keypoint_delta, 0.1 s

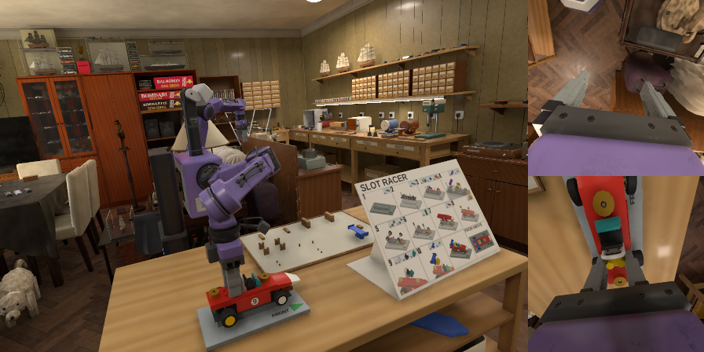R -110 400 583, 0 100 0, 38 0 -93, 33. L -156 204 1832, 0 100 0, -40 0 92, 94. Base. Camera 492, -2 24 97, 100 9 0

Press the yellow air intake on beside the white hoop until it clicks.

R501501501493500513505500486 L500500500 B500500500
